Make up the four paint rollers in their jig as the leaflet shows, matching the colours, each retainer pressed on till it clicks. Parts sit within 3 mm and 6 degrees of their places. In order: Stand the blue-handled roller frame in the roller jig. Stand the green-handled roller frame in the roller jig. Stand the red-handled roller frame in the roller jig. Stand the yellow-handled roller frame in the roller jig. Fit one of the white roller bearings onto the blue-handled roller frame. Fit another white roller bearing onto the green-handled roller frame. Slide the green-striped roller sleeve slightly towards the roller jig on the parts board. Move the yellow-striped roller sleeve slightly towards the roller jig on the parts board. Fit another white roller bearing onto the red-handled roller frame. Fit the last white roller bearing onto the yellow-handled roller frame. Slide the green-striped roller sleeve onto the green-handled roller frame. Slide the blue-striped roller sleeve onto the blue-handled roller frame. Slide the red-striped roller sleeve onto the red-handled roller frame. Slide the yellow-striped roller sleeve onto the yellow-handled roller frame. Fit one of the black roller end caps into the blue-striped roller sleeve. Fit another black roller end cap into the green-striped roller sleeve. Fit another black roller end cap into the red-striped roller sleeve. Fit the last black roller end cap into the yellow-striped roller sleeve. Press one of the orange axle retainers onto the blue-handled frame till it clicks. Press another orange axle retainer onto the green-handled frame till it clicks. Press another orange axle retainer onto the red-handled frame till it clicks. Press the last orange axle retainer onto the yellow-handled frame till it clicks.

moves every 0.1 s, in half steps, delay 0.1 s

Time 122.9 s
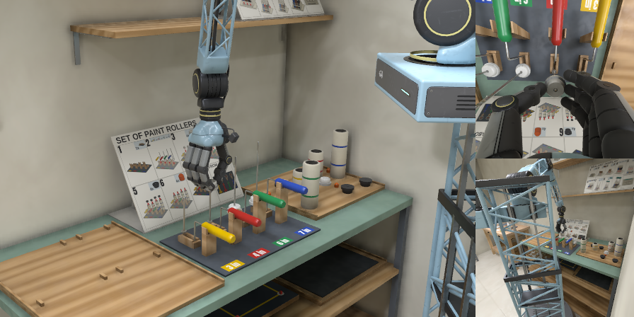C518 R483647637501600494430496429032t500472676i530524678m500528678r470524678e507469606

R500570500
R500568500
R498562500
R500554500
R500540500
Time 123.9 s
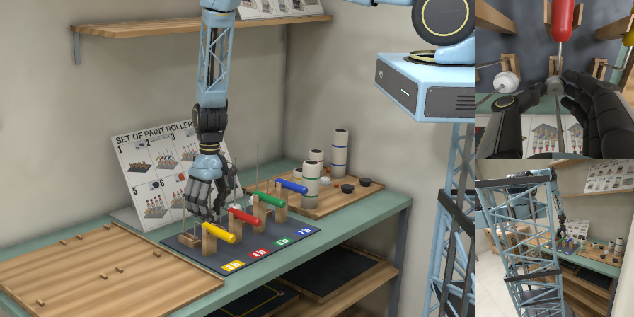C518 R482669637500600494430496429032t500472676i530524678m500528678r470524678e502490614

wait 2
Rt500501500m500498500
Rt500501500m500499500
Rt500499500i500501500m500501500r500501500
Rt500499500
Rt500498500i500502500m500501500r500502500
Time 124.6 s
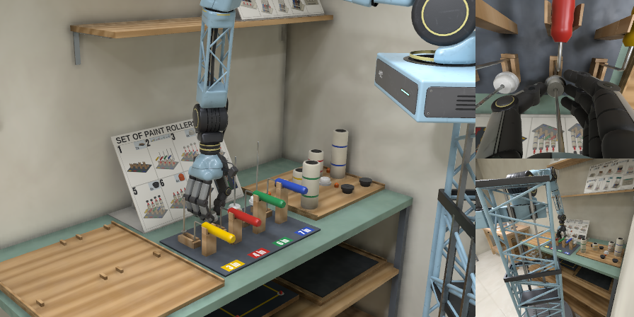C518 R483669637500600494430496429034t500472676i530525678m500529679r470525678e502490615

Ri500502500m500501500r500502500
Rt500495500i500506500m500505500r500506500
Rt500492499i500508500m500507499r500508500
Ri500507500m500505499r500507500
Rt500496500m500502500
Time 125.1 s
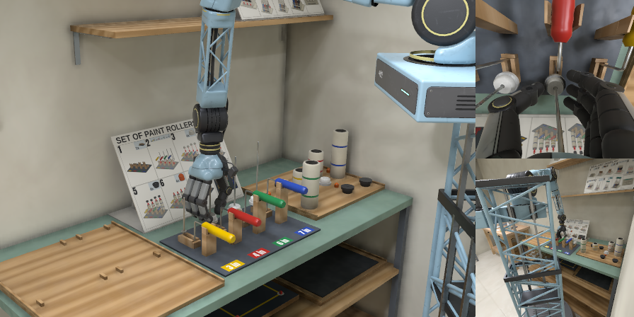C518 R483669637500600494430496429045t500466676i530531678m500534678r470532678e502490615

Ri500502500
hold
R500488500m500499500e497490486
R500468500e500474482
R500442500
R500414500
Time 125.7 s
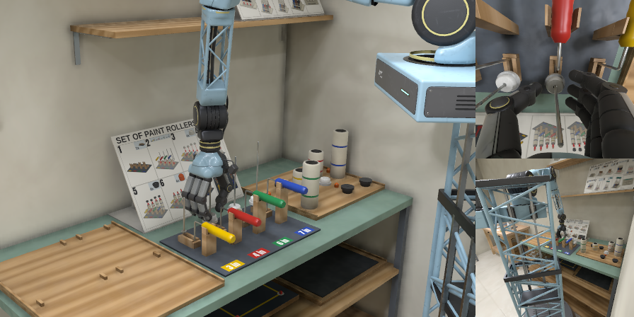C518 R483666637500600494430496429048t500463676i530534678m500535678r470534678e502487613

R502398500
R502392500
R511394510e525414457
R526400523502502500500e532418470
R540408540504504499500
